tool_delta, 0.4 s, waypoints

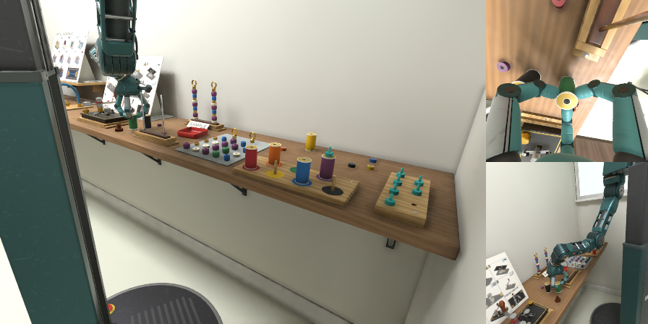R -425 227 1025, 0 100 0, -76 0 -65, 27, tips 0 -22 135, 19 11 135, -18 10 135. Base. Camera 278, 1 36 93, 100 -3 0

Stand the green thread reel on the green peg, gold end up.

R506497439500500469485t500507495i488493492m512493492 B500500500
